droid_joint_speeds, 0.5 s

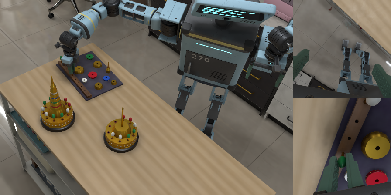R joints 96 99 -91 83 -85 74 72, 304 -697 65, 0 0 -100, -100 -3 0, 15. L joints 8 143 43 108 144 -89 45, 364 234 427, 0 0 -100, 0 -100 0, 110. Torso joints 453. Base. Camera 1525 57 1356, -67 -17 -72, -34 94 9

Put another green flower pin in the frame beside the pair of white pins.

[0.07, -0.01, 0.31, 0.16, -0.08, 0.36, 0.18, 1.00, 0.00, 0.00, 0.00, 0.00, 0.00, 0.00, 0.00, 0.00, 0.000, 0.000, 0.000, 0.000]
